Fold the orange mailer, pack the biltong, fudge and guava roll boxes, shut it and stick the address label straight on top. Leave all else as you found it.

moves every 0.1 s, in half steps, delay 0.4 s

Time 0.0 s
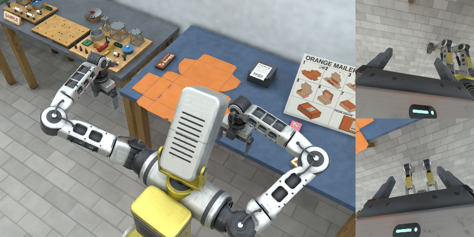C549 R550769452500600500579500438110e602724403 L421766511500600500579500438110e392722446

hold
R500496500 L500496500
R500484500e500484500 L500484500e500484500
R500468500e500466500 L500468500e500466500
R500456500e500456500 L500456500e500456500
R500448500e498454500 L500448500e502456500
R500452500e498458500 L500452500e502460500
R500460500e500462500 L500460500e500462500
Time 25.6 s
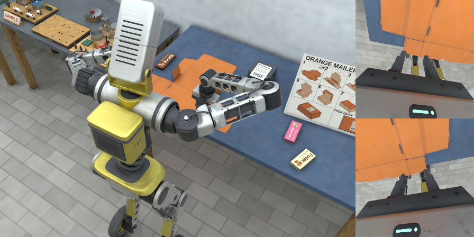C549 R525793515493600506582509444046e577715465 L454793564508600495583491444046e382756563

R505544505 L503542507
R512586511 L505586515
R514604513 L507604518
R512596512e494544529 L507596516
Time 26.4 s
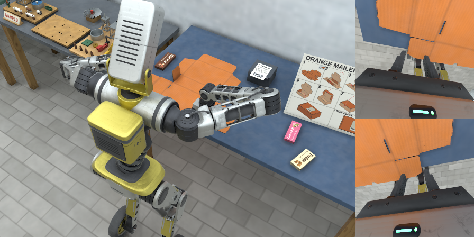C549 R526810512493600504583508444046e578722465 L450810563507600494583491444046e375759557

R495508505 L505508497
R493504507 L507504495
R490504508 L509504494
R488502508 L512502492
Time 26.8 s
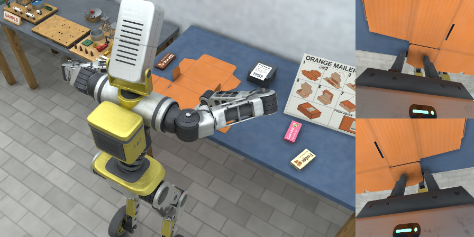C549 R526819513493600505583508444046e577727469 L451819564507600495583491444046e376762556

R493498507503500505500 L510498492497500495500
R495492503505500507500 L507492493495500493500
R495480505506498509500 L509480494494500491500
R491468506508498510500 L509470494494502489500
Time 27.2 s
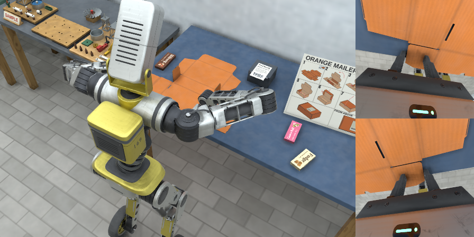C549 R525819514494600504583507444047e576728471 L452819564506600496583493444047e377763556

R488464508508500512500 L512464490492502488500
R484462509510500514500 L514462489490500486500
R481462513511500514500 L519462485489500484500
R479462516511500516500 L523464484489502484500
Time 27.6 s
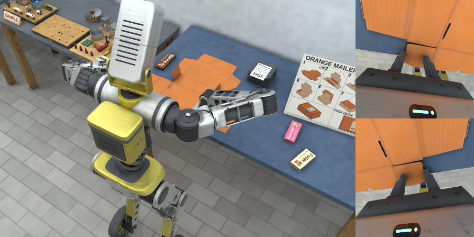C549 R525816514491599506582511445047e577727469 L453816563509599494583489445047e376763556

R474466517511498516500 L528466481489502484500
R474470517510498514500 L526470481490500486500
R491478506505500507500e499488494 L510480492495500493500
R512492492498500498500 L488494508502500502500
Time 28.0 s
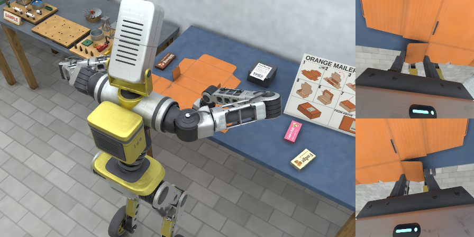C549 R523808515483598512581521445047e579725463 L454808562518598488581479446047e374760556

R528516481494500491500 L472514519506500509500
R533538476494500491500 L467538522506500509500
R523558484495500495500 L477558516503500507500
R509560496498500498500 L491560506502500502500
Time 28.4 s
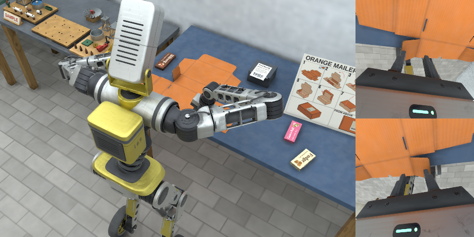C549 R521803517477596515580527446046e579722461 L457803560523596485580472446046e374759557

R495542503 L505542495
R486514510502500500500 L514514490
R484486511503500505500 L516486491497500495500e505496505
R486468511506500509500 L516468491494500489500
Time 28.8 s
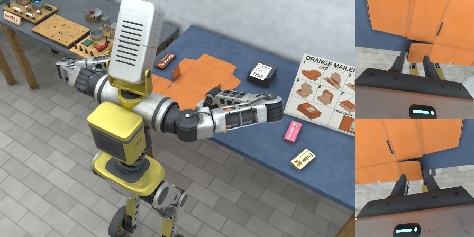C549 R526812513482598511581521445046e580725459 L451812564517598488581479446046e372759555

R481456513511500514500 L519456485491500484500
R472452517513500519500 L526452481489500484500
R465456524513500519500e502488492 L535456478487500481500
R460462529513500519500 L542462473487500481500
